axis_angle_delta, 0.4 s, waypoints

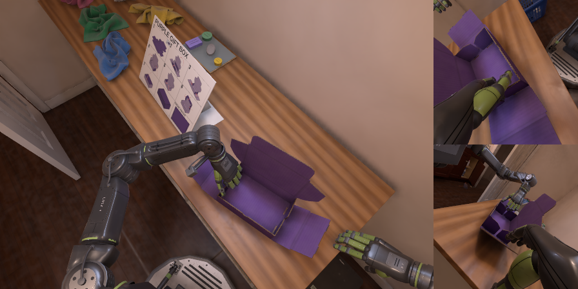R 479 -323 891, 2 28 -96, 2 96 28, 96, tips 15 -9 124, 21 103 125, 4 104 125, -13 103 121, -28 102 104. L 487 147 826, 3 30 -95, 1 95 31, 0, tips 65 -96 79, 23 -80 105, 5 -84 111, -14 -78 106, -32 -68 91. Base. Camera 233 -17 1666, 38 25 -89, 56 -83 0

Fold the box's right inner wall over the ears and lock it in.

right position: 0.2 0.5 -4.2; rotation: -0.98 0.06 0.16 1.0; gripper: 7.7; thumb: 0.0 1.9 0.3; index: 0.0 -1.0 0.3; middle: 0.0 -0.6 0.1; ring: 0.0 -0.8 0.0; little: 0.0 -0.5 0.3
left position: -0.1 0.4 -1.2; rotation: 0.85 0.53 0.04 2.1; thumb: 0.0 0.0 0.0; index: 0.1 -0.3 0.2; middle: 0.0 -0.1 0.0; ring: -0.2 -0.4 0.2; little: 0.0 0.0 0.0
base: 0.0 0.0 0.0
